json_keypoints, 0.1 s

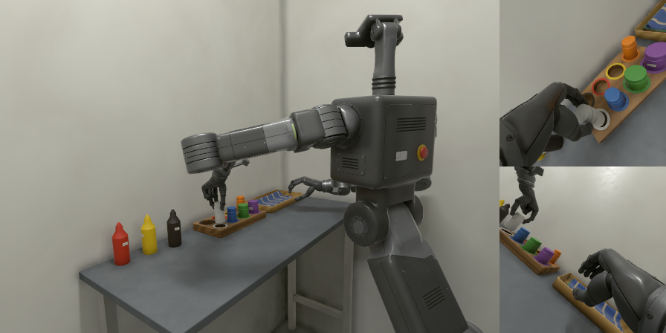R 493 -85 92, 55 54 -64, 45 45 77, 31, tips 15 24 124, 21 70 125, 4 70 125, -12 71 122, -28 73 109. L 477 318 113, -4 -3 -100, -100 -9 4, 33, tips 14 -21 124, 24 -69 126, 6 -68 125, -10 -43 56, -22 -42 51. Base. Camera -572 827 448, 84 -53 -16, -54 -84 -3
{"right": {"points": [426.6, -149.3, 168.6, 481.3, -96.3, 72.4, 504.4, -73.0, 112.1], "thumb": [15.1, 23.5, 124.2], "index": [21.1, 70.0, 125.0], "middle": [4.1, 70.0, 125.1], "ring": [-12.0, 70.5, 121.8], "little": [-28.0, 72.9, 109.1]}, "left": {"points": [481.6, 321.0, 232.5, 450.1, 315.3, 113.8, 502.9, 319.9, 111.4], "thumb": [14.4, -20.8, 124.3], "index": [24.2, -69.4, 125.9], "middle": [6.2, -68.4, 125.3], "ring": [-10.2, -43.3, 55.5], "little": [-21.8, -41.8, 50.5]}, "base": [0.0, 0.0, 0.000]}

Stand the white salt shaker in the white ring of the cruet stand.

{"right": {"points": [426.5, -149.3, 168.6, 481.3, -96.3, 72.5, 504.2, -73.1, 112.0], "thumb": [15.2, 23.4, 124.2], "index": [21.1, 69.7, 125.2], "middle": [4.1, 70.8, 125.1], "ring": [-12.1, 70.9, 121.8], "little": [-27.9, 72.7, 109.0]}, "left": {"points": [479.5, 320.0, 231.3, 456.5, 315.3, 112.1, 494.8, 318.6, 110.8], "thumb": [16.2, -33.5, 121.7], "index": [23.0, -61.3, 124.1], "middle": [6.2, -64.7, 124.1], "ring": [-10.5, -42.8, 55.7], "little": [-21.3, -41.8, 50.5]}, "base": [0.0, 0.1, 0.000]}
